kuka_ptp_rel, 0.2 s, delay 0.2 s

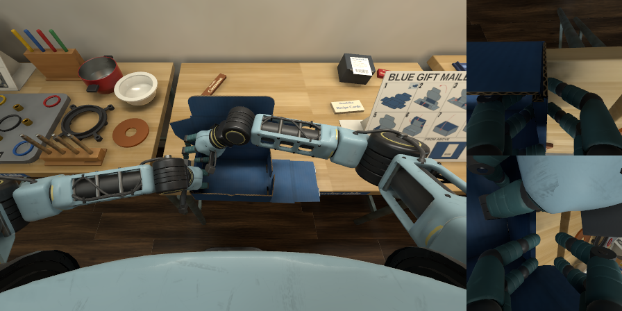R joints 57 20 -84 96 61 -49 -14, 428 118 97, 13 61 -78, -1 79 61, 18, tips 18 -12 128, 19 22 131, -19 21 131, -19 -16 130. L joints 41 49 -82 127 26 -79 -13, 366 119 39, 36 -6 -93, 7 100 -4, 6, tips 19 8 129, 19 -14 129, -19 -13 130, -19 9 129. Torso joints 769. Base. Head 0 60. Camera 117 -1 632, 49 0 -87, -1 -100 0

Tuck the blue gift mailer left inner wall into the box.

R: PTP_REL {A1 1.43, A2 4.84, A3 1.15, A4 6.32, A5 1.44, A6 -1.93, A7 1.09}
R: GRIP(37.7)
R: SET_thumb({thumb_x 0.2, thumb_y -4.1, thumb_z 0.6})
R: SET_ring({ring_x 0.0, ring_y -2.6, ring_z 0.2})
L: PTP_REL {A1 -0.07, A2 -0.10, A3 -0.10, A4 0.10, A5 -0.24, A6 -0.17, A7 0.16}
L: GRIP(0.0)
